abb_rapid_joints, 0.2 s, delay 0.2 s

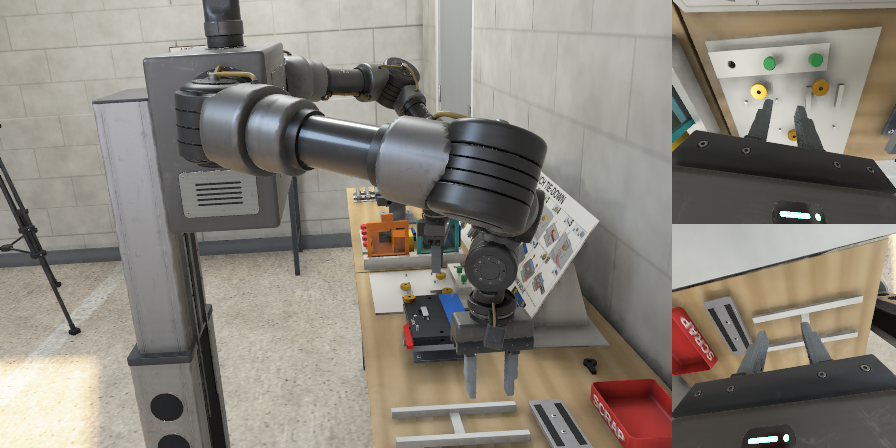R joints 86 40 -115 112 -65 -14 69, 440 -278 96, 1 0 -100, -100 -3 -1, 46. L joints 86 39 -125 104 -54 -11 -44, 455 303 54, -1 0 -100, -29 -96 1, 31. Torso joints 858. Base. Camera 232 -1069 637, -1 95 -32, 100 -1 -6
T_ROB_R: MoveAbsJ [85.6,39.8,-114.7,112.3,-65.2,-13.6,68.8], vmax, fine, tool0;
T_ROB_R: g_MoveTo 46.5;
T_ROB_L: MoveAbsJ [86.0,38.6,-124.8,103.8,-54.1,-10.9,-44.1], vmax, fine, tool0;
T_ROB_L: g_MoveTo 31.2;
Set_torso [858.0];
Set_base [0.0,0.0,0.0];

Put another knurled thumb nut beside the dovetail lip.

T_ROB_R: MoveAbsJ [85.5,39.8,-114.7,112.2,-65.2,-13.6,68.7], vmax, fine, tool0;
T_ROB_L: MoveAbsJ [82.9,42.7,-121.0,97.8,-54.8,-9.7,-41.4], vmax, fine, tool0;
Set_base [-0.1,0.0,0.0];
